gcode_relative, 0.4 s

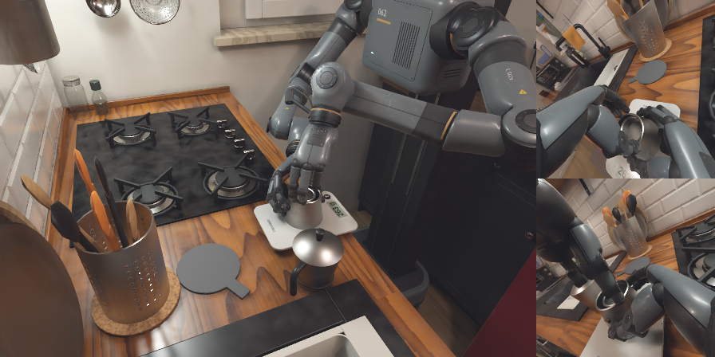R 520 256 44, -3 91 -41, 100 3 1, 73, tips 17 2 124, 27 89 124, 6 92 125, -13 42 57. L 524 262 92, 0 -1 -100, -67 -74 1, 55, tips 17 -11 124, 27 -82 125, 6 -84 125, -13 -40 66. Camera 827 773 536, -32 -75 -58, -92 38 2

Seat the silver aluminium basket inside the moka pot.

T1 G91 G1 X0.0 Y0.0 Z0.0 A0.0 B0.0 C0.0 S56.8
T1 M100 (thumb) 0.9 14.8 -1.1
T1 M100 (index) -1.0 -7.4 -0.2
T1 M100 (middle) 0.0 -7.6 -1.2
T2 G91 G1 X0.5 Y0.7 Z11.6 A0.0 B0.0 C2.8 S67.2
T2 M100 (thumb) 0.1 9.1 0.0
T2 M100 (index) 0.8 -9.2 0.0
T2 M100 (middle) 0.0 -7.2 -0.2
